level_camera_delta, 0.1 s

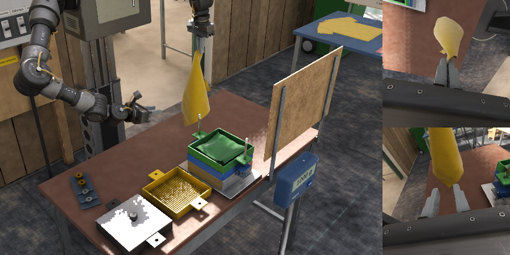R -139 845 1405, 66 31 68, 72 0 -70, 28. L 44 655 1580, 1 100 1, -72 0 69, 2. Base. Camera 1049, 0 55 83, 100 -1 0

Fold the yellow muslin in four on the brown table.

R500500500 L500500500500500500498 B500500500
